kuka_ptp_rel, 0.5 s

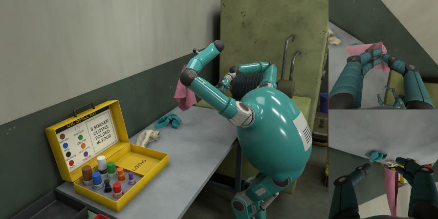R joints 98 108 -54 137 119 -43 -97, 422 -152 1032, 35 65 -67, -88 48 1, 55, tips 0 -37 145, 12 36 146, -12 36 147. L joints 152 62 -59 111 -99 104 27, 473 78 1295, 85 -5 -53, 30 -77 56, 0, tips 0 6 141, 12 -10 145, -12 -10 145. Torso joints 385. Base. Camera -412 1448 1643, 59 -72 -37, -79 -61 -6

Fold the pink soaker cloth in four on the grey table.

R: PTP_REL {A1 6.08, A2 -8.37, A3 -4.29, A4 4.17, A5 -20.60, A6 4.34, A7 24.13}
R: GRIP(53.4)
R: SET_index({index_x 0.0, index_y -1.0, index_z 0.0})
L: PTP_REL {A1 0.14, A2 -0.10, A3 -2.82, A4 -1.03, A5 -3.81, A6 2.91, A7 3.02}
